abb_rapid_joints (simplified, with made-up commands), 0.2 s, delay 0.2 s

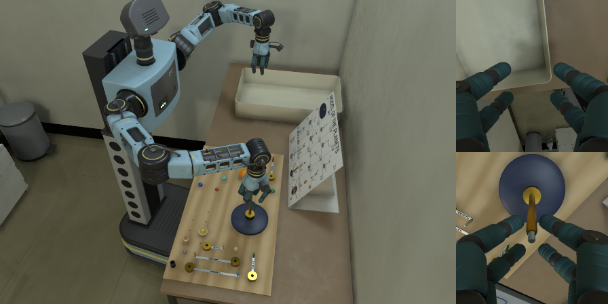R joints 95 43 -97 80 94 -87 -11, 553 -243 160, 0 0 -100, 67 74 0, 15, tips 18 -16 131, 19 15 131, -19 15 131, -19 -15 131. L joints 144 82 -126 115 104 -103 122, 387 371 272, 0 0 -100, 0 -100 0, 43, tips 19 30 131, 19 -29 131, -19 -29 131, -19 29 131. Torso joints 670. Base. Camera 738 -1008 1175, -24 66 -71, 94 34 0
T_ROB_R: MoveAbsJ [95.3,42.7,-97.2,79.5,94.4,-87.2,-11.5], v10, fine, tool0;
T_ROB_R: g_MoveTo 14.6;
T_ROB_R: Set_thumb [18.3,-15.6,130.8];
T_ROB_R: Set_index [18.6,15.2,130.9];
T_ROB_R: Set_middle [-18.6,14.9,130.5];
T_ROB_R: Set_ring [-18.6,-15.3,130.7];
T_ROB_L: MoveAbsJ [143.9,81.8,-125.9,114.7,103.7,-103.0,122.2], v10, fine, tool0;
T_ROB_L: g_MoveTo 42.8;
T_ROB_L: Set_thumb [18.6,29.6,131.0];
T_ROB_L: Set_index [18.6,-29.4,131.0];
T_ROB_L: Set_middle [-18.6,-29.4,131.0];
T_ROB_L: Set_ring [-18.6,29.4,131.0];
Set_torso [669.5];
Set_base [0.0,0.0,0.0];

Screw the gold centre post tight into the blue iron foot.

T_ROB_R: MoveAbsJ [95.0,40.0,-96.9,78.3,94.4,-86.9,-68.7], v60, fine, tool0;
T_ROB_R: g_MoveTo 14.4;
T_ROB_R: Set_thumb [18.3,-15.8,131.0];
T_ROB_R: Set_index [18.6,15.7,130.9];
T_ROB_R: Set_middle [-18.6,14.5,130.5];
T_ROB_R: Set_ring [-18.6,-14.8,130.7];
T_ROB_L: MoveAbsJ [143.9,81.7,-125.9,114.6,103.8,-103.1,122.2], v10, fine, tool0;
T_ROB_L: g_MoveTo 42.9;
T_ROB_L: Set_thumb [18.6,29.5,131.3];
T_ROB_L: Set_index [18.6,-29.4,131.5];
T_ROB_L: Set_middle [-18.6,-29.4,131.5];
T_ROB_L: Set_ring [-18.6,29.4,131.5];
Set_base [0.0,-0.1,0.0];
